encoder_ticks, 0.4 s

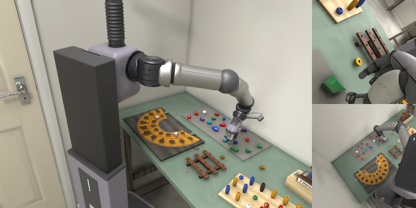R joints 84 56 52 63 114 88 5, 378 -405 816, -1 1 -100, -99 11 1, 17, tips 13 19 104, 13 59 105, 5 37 62, -9 34 55. Torso joints 831. Base. Camera -570 -684 1527, 69 54 -49, 62 -78 1
3005,2684,2642,2759,3344,3054,2109,17,13,19,104,13,59,105,5,37,62,-9,34,55,831,0,0,2048

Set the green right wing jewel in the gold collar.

2951,2648,2655,2627,3392,3059,2064,19,13,17,104,13,61,105,5,37,63,-9,34,55,831,0,0,2048
